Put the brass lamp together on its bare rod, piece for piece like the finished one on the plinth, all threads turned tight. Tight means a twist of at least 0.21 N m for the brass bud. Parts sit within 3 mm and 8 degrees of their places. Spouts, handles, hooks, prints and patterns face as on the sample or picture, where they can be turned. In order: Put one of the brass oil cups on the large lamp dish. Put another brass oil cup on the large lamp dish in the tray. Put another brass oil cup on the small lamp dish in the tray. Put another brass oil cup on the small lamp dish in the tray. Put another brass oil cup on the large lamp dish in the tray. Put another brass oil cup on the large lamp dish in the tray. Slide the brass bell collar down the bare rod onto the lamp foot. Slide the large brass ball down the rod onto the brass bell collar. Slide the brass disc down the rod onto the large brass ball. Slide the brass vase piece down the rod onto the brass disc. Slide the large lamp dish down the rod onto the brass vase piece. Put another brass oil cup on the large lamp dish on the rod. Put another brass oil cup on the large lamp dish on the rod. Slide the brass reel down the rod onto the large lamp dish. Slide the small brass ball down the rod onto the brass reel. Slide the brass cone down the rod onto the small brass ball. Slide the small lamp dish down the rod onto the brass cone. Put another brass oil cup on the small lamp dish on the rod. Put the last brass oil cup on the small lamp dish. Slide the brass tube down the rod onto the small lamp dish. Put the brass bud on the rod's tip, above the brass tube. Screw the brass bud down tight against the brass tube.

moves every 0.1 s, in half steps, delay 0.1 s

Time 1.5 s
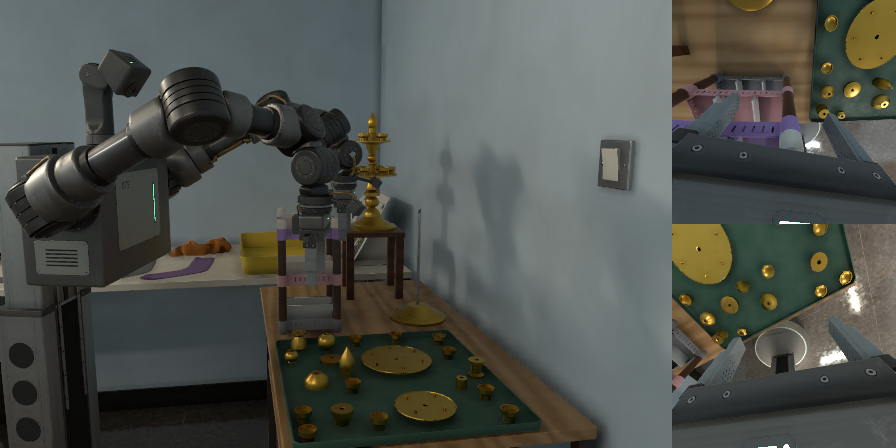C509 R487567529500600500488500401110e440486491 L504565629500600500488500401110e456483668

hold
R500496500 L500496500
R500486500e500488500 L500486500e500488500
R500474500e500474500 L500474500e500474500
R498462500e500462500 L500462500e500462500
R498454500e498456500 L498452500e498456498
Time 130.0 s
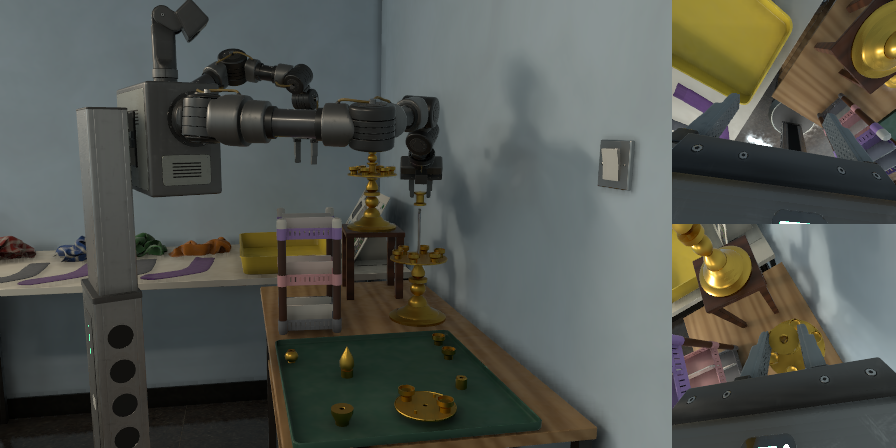C509 R557542658508576564599500487035e517493563 L472524757500600500551500414110e410442760

R500536500
R501546498
R499566498
R500582500
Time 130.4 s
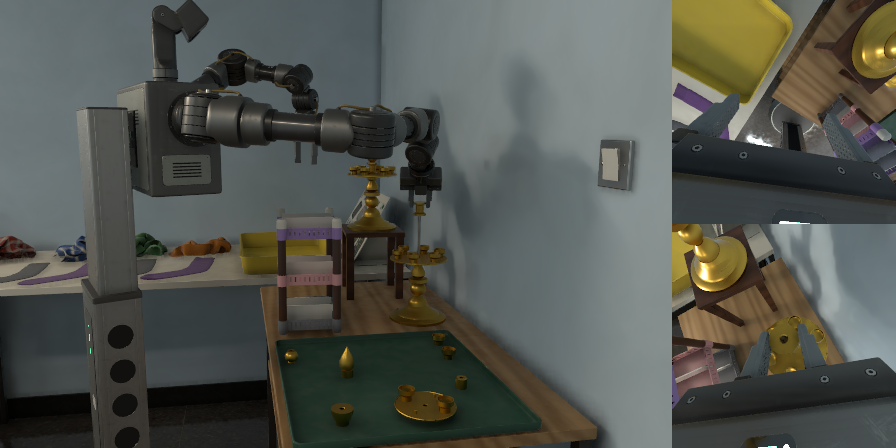C509 R558550658508576564599500487035e516497563 L472524757500600500551500414110e410442760

R500592500
R501592498
R501582498e494536507
R498572499e494530507
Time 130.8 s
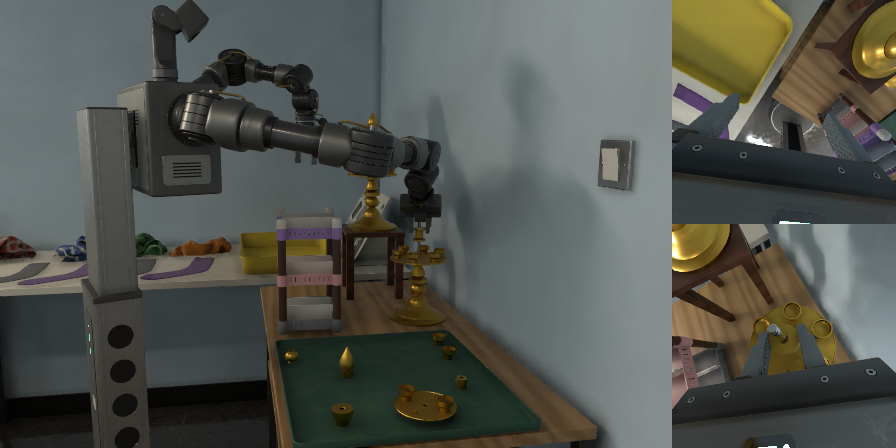C509 R558571658508576564599500487035e515509565 L472524757500600500551500414110e410442760

R498552499
R499534498
R501516498
hold
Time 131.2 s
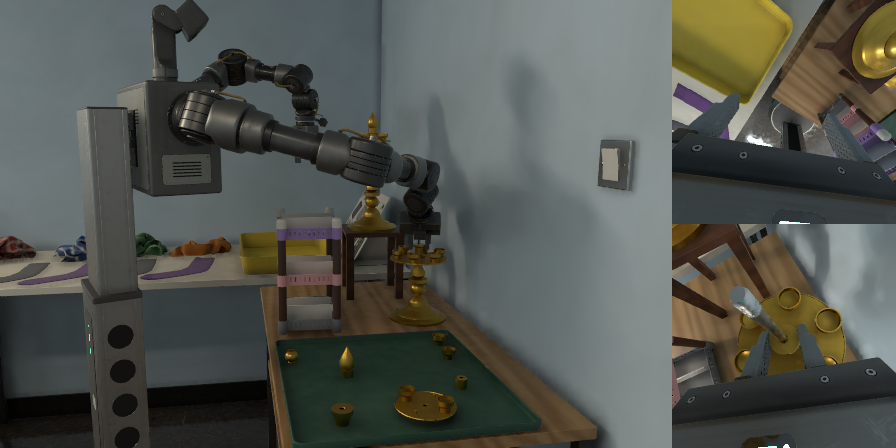C509 R558579658508576564599500487035e514512566 L472524758500600500551500414110e411442760

hold
R498498499498500499510
hold
R499498498500500500500
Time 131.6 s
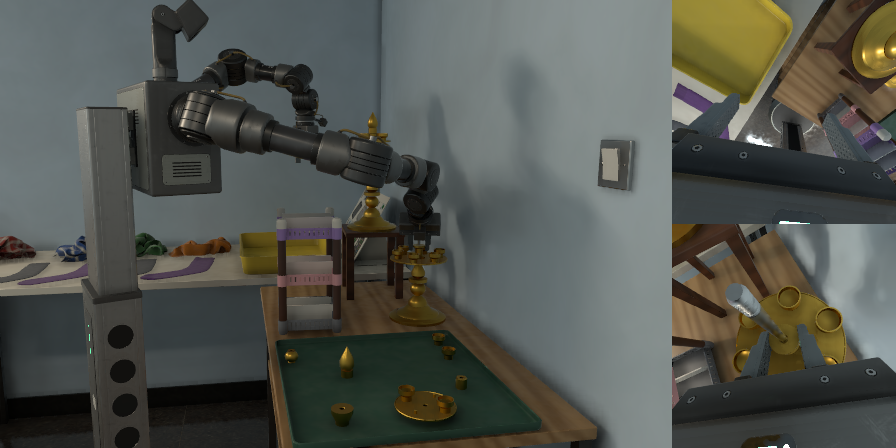C509 R558579658509577563599500487045e514512566 L472524757500600500551500414110e411442760

hold
R499498498
R496484484
R491468466500502500503
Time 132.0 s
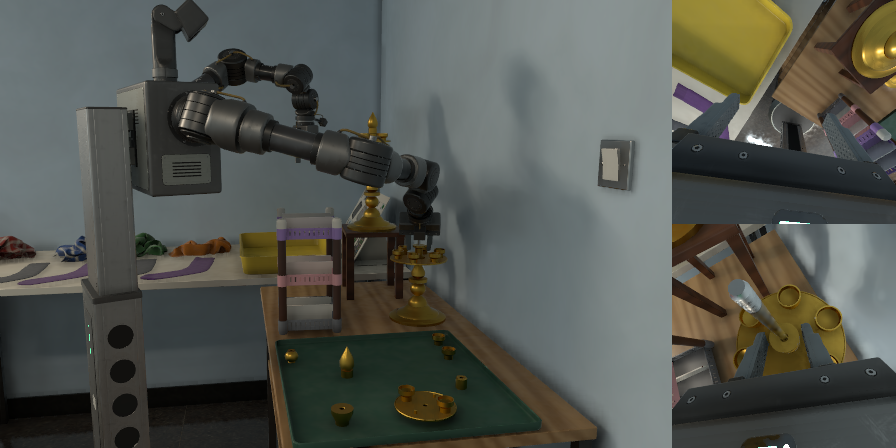C509 R557578656509577564599500487045e514512564 L472524758500600500551500414110e411442760

R478458441500506500500
R463460422500510500500
R446484413500516500500
R437510417502520501500
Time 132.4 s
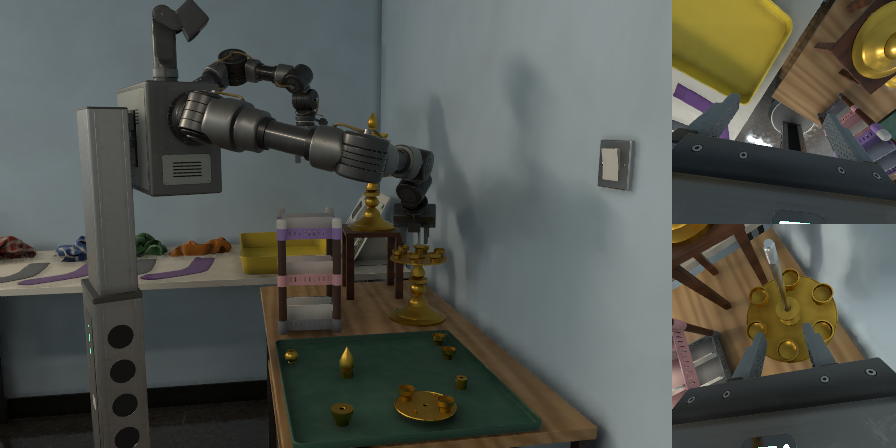C509 R550571642514577563598499479048e509508546 L472524757500600500551500414110e411442760

R430534425502520501500
R432546434500522500500e454502424
R431554436499522502500
R433552436500520500500
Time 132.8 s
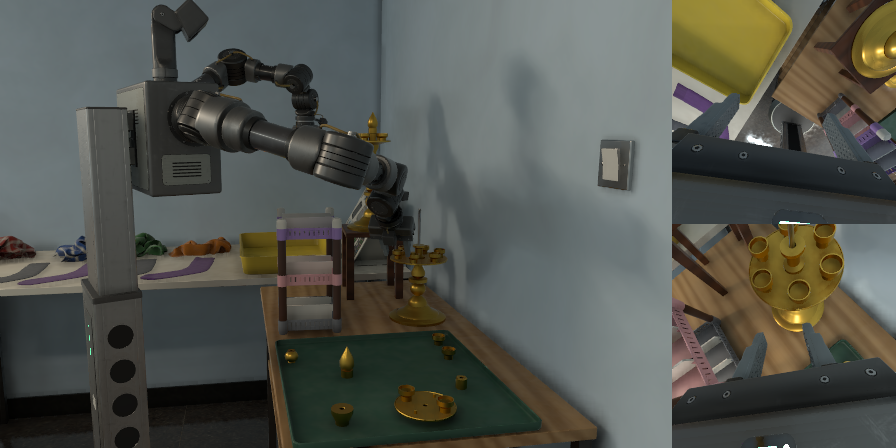C509 R537579628523577560594499465048e501509532 L472524757500600500551500414110e411442760

R432554434500518500500
R431556430500518500500
R434554428500518500500
R437552431500516500500
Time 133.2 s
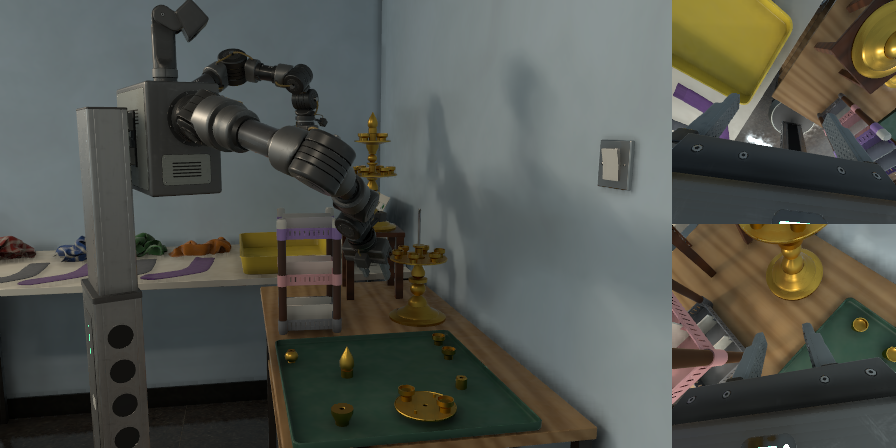C509 R521591612532577556587500451048e489510517 L472524757500600500551500414110e411442760

R435554431502516501500
R436552429502516501500
R432548428500516500500
R429542431500516500500
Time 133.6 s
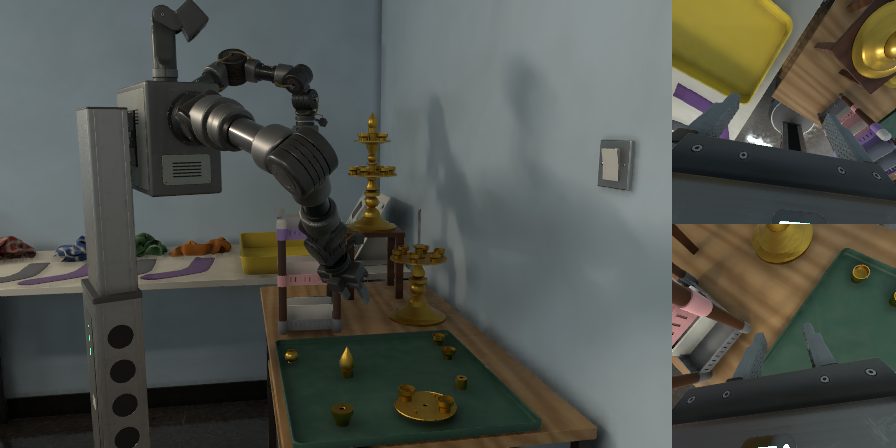C509 R509601599537577552582500442048e482509512 L472524757500600500551500414110e411442760

R424538434500520500500
R418532438501522498500
R412522445501524498500
R410516446500526500500e471546498
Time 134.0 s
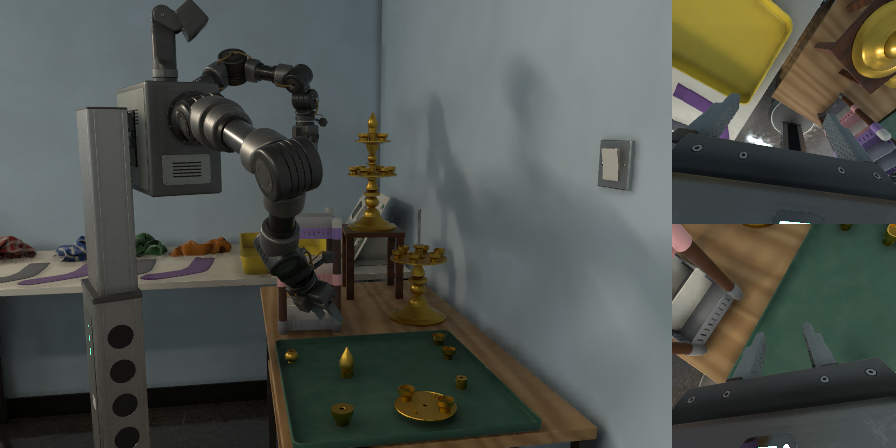C509 R492609585544577547573500431048e476512507 L472524757500600500551500414110e411442760

R412522451500528500500e464564502
R423530458501526498500e455576505
R446536471501518498500
R474536488501508498500
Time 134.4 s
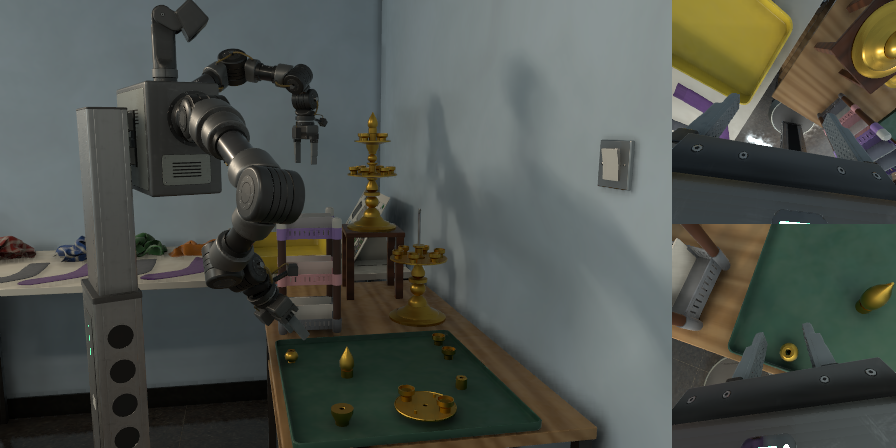C509 R473615574552577537558500419048e466526507 L472524757500600500551500414110e411442760

R492524498
R498510499500502500500
hold
hold
